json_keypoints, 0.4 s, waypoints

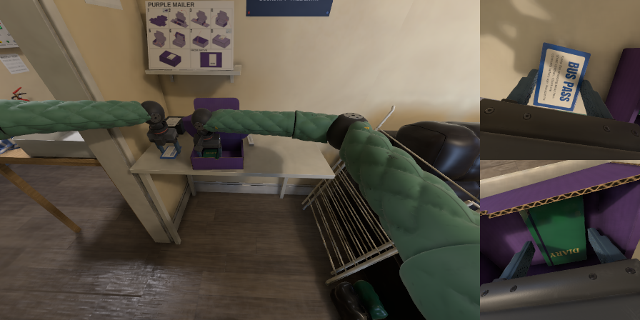R 771 184 27, 21 1 -98, -6 100 0, 87. L 761 370 54, 21 0 -98, 1 -100 0, 69. Base. Camera 150 9 495, 78 4 -62, 5 -100 0
{"right": {"points": [746.2, 182.6, 144.1, 774.7, 130.5, 26.9, 768.1, 237.3, 26.7]}, "left": {"points": [735.8, 370.0, 171.7, 760.8, 326.0, 54.2, 760.2, 414.7, 54.3]}, "base": [0.0, 0.0, 0.000]}

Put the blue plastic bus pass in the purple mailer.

{"right": {"points": [739.1, 161.3, 224.6, 767.6, 109.4, 107.3, 761.0, 216.2, 107.3]}, "left": {"points": [734.6, 369.7, 175.4, 759.6, 330.7, 57.9, 759.1, 409.5, 58.0]}}
